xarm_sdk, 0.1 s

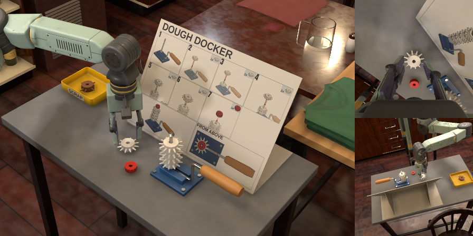R 592 -196 870, 0 0 -100, 64 -77 0, 47. Camera -169 -798 1723, 66 39 -64, 52 -85 1
arm.set_servo_cartesian([591.8, -196.4, 869.8, 179.9, -0.2, 39.5])
arm.set_gripper_position(331)

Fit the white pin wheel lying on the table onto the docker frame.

arm.set_servo_cartesian([592.2, -197.2, 858.4, 179.9, 0.1, 39.8])
